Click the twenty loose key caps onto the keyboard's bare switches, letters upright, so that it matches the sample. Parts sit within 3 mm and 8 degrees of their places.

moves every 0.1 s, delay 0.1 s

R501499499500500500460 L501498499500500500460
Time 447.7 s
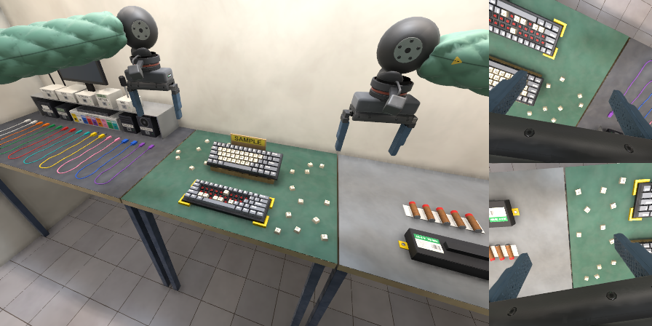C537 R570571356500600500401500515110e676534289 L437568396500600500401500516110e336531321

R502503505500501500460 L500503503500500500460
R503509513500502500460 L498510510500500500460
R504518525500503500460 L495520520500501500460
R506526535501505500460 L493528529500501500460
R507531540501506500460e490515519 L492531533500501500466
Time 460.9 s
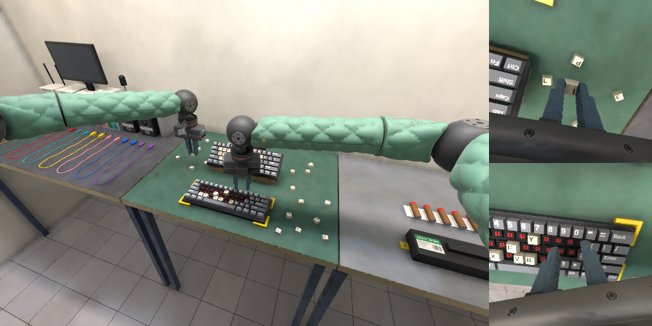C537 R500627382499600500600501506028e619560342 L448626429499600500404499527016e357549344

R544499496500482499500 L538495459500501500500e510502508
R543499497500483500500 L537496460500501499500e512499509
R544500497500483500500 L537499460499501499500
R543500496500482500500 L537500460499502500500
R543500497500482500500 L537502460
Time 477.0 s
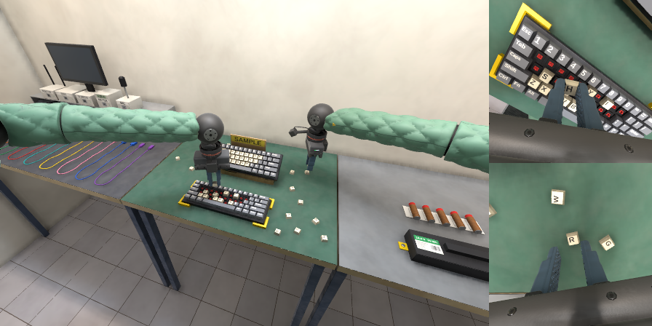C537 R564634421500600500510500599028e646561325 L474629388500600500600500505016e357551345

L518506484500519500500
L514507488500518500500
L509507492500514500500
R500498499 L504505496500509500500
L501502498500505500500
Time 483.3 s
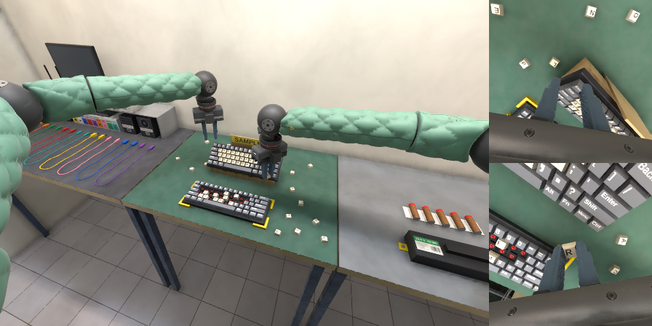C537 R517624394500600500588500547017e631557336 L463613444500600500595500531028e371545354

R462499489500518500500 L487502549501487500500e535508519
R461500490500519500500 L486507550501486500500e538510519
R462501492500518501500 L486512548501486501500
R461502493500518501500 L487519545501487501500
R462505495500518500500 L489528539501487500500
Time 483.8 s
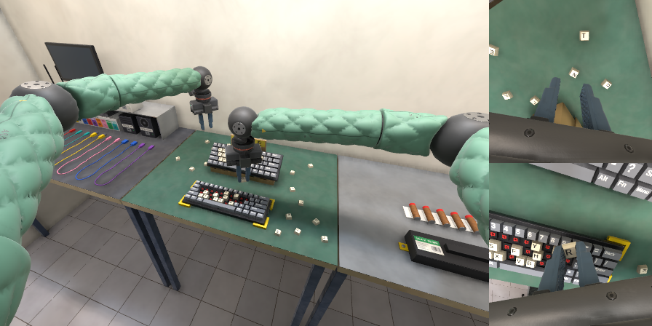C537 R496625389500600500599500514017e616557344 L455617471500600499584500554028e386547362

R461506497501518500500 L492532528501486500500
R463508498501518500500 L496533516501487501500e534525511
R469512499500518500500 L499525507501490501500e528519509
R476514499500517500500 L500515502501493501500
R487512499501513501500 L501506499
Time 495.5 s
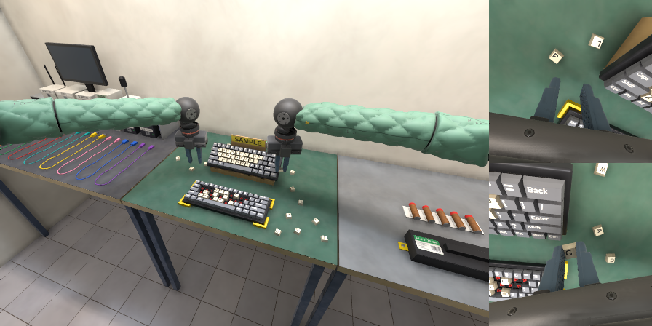C537 R529622399500600500600500499017e638558332 L449629425500600500600500499028e354551342

R453503477500507500500 L505501549501491501500
R454504479500508501500 L510501548501491500500e540507528
R453505481500508501500 L516503546501491500500e546506529
R451506482500508500500 L521502544501491500500
R451509484500508500500e459510519 L522504538501491501500
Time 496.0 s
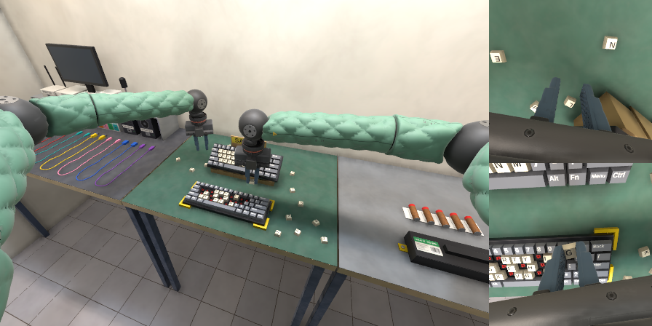C537 R503625387500600500599500485017e623559341 L453631452500600499599500516028e371552354

R451507487500508501500e459508517 L521503532501492501500
R457512489500507500500 L516505520501494500500
R465513492501507500500 L510505509501495500500
R476511495501506500500 L506502503
R490508498500504501500
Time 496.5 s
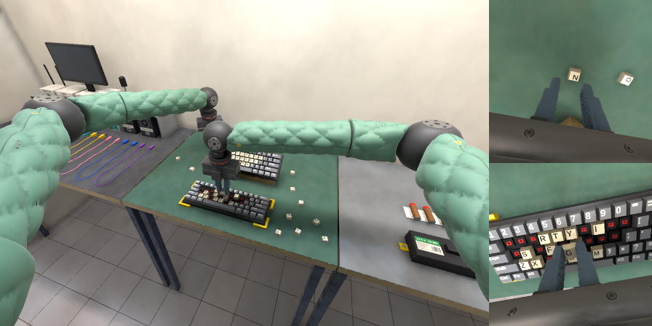C537 R480632381501600500596500471017e602564349 L461635464500600500596500528028e387555362

R497504499500502501500 L502498499
R500501499
hold
hold
R501500499
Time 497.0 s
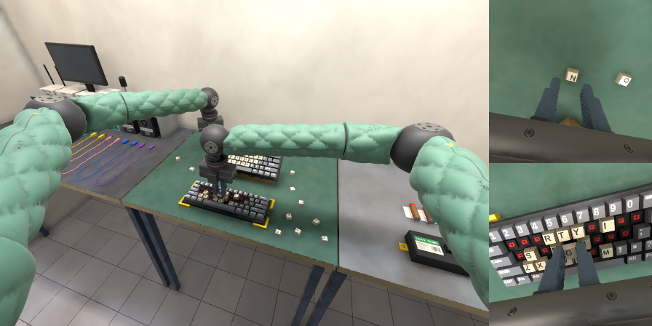C537 R478634382500600500595500468017e600566349 L461635464500600500596500528028e387556362

R501502499
R501502499
R501501499500500500510
R501500499500500500503
hold
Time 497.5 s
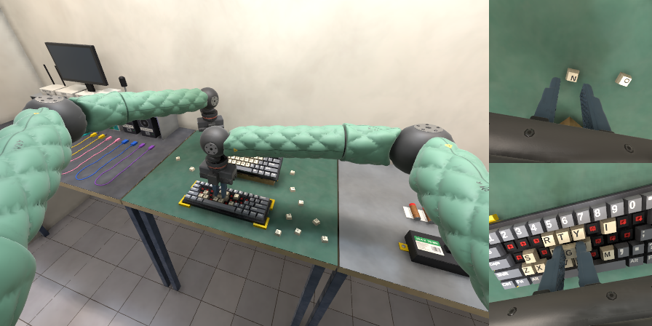C537 R478636382500600500595500468017e600566349 L461635464500600500596500528028e387556362

R500496499
R500495498
R500496498
R501497499
hold
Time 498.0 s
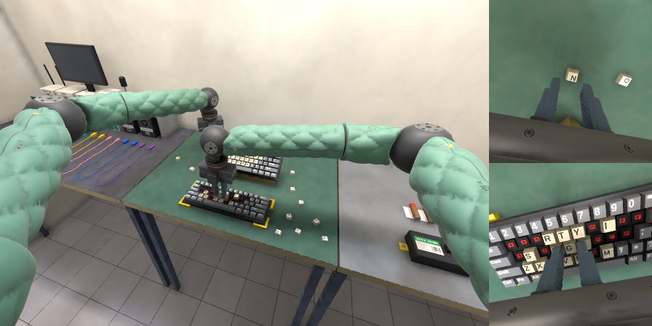C537 R478635381500600500595500468020e600566349 L461635464500600500596500528028e387556362

hold
R500499499500500500481 L501502500
L501506501
L501510501
L501512500500501500500
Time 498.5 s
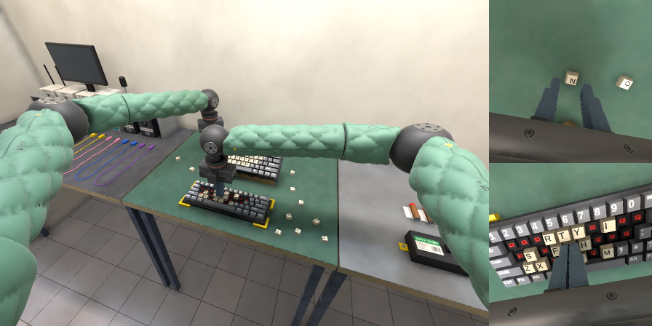C537 R478635382500600500595500468000e599566349 L461637465500600500596500528028e388557363

R501500498 L501512500
R501502498 L501510499
R501505499 L501506499
R501506499 L500502499
R501506499 L500500499
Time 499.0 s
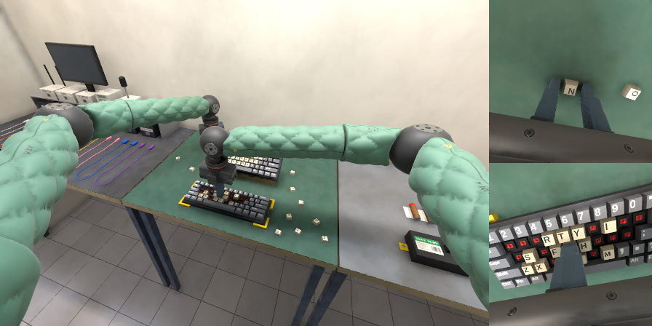C537 R478636382500600500595500468000e599567349 L461643466500600500596500527028e389560363

R501506499
L501499499
L501498499500500500472
hold
hold
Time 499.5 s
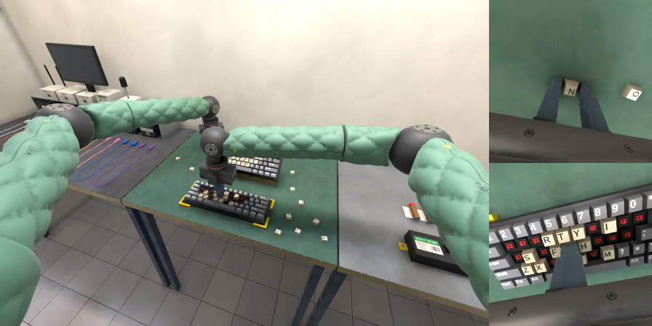C537 R478636382500600500595500468000e599567350 L461643466500600500596500527017e389561364

hold
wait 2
R501497499 L499494497500496500500
R502489499500500500528 L497488494500491500500e502497501
R510485496500502500500 L493482487500486500500e494494498
R521485492501505500500 L491480480500483500500e487492494
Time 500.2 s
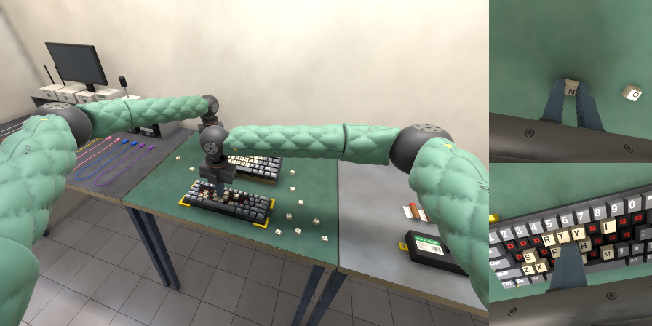C537 R478635381500600500595500468000e600566349 L461642464500600500594500533016e388559363

R534488488501508500500 L490484475500482500500
R544491486500511500500 L490487474500482500500
R550495485499512500500 L490490474500481500500
R550496485499511500500 L491492474499481500500
R551497485500512500500 L491493473499481500500
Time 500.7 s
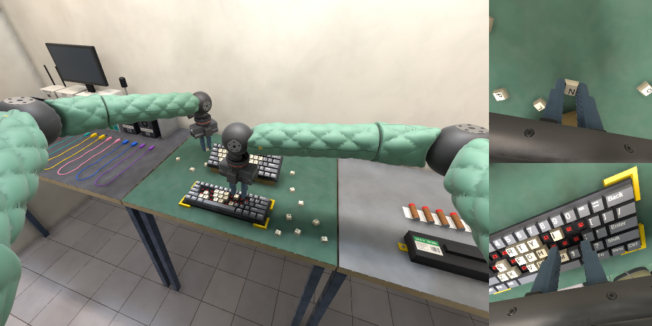C537 R497630376500600500589500454028e618564343 L455635453500600501578499563016e375554356

R549497485500512500500e542500475 L493493472500482500500e488497492
R550498484500512500500e542498473 L494493471500482500500
R550498484500511500500 L496492471500482500500
R551500485499512500500 L497494471499481500500
R550501485499512500500 L498495471499481500500
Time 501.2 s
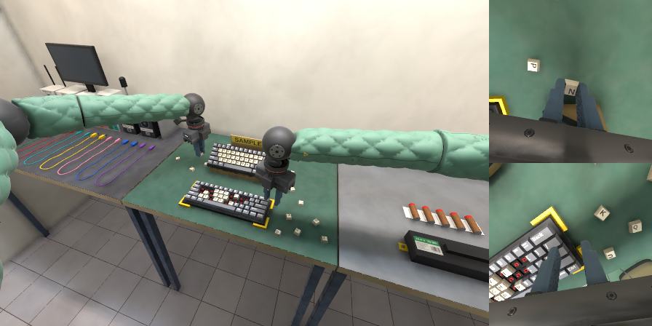C537 R524629369500600501576501435028e643562328 L451632438500600501552499586016e363551349

R550503485500512500500 L500495471499481500500
R548504486500511499500e534501466 L501495471500482500500
R544506487500511499500 L503496470500482500500e495499496
R535507489500511500500 L504496471500482500500e495498496
R525509492500509500500 L505497471499481500500e498500498
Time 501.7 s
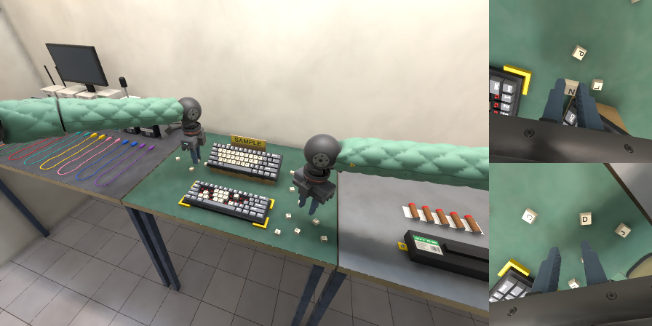C537 R550631362500600501560501420028e664563309 L451630423500600501518499598016e354550343

R513509495499506500500 L506498472499482500500
R505505498 L508498472500482500500
L510496472500481500500
R500499499 L511498472499481500500
L513498473500482500500
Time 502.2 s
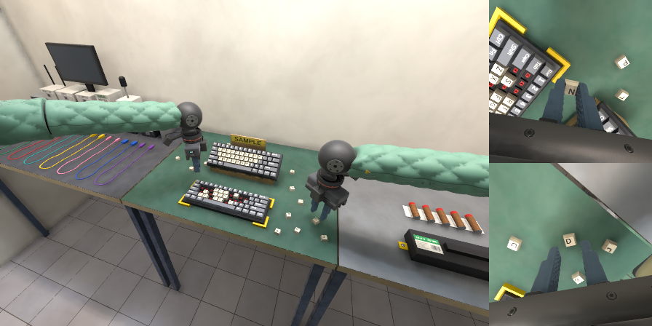C537 R557634360500600500552500414028e669564302 L455628408500600500482500598016e350549339

L514498474500482500500e504499504
L515499475500481500500e507497506
L517499476500481500500e509499508
L518500476500482500500
L519500477499482500500
